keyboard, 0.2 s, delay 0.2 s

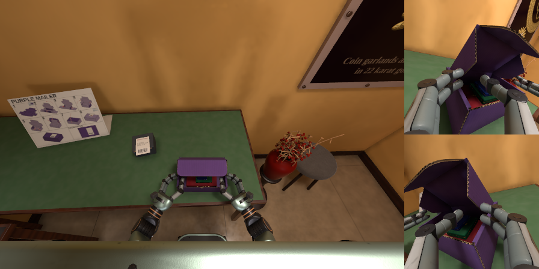R 112 703 268, -50 -4 86, 82 28 50, 31, tips 0 -24 145, 12 24 146, -12 23 147. L -113 703 268, 50 -4 86, 82 -28 -49, 30, tips 0 24 146, 12 -22 147, -12 -23 147. Base. Head 0 53. Camera 817, 0 80 60, 100 0 0

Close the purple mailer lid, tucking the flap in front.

R> d34 r10 s17 z15 L> a33 r10 s15 z16
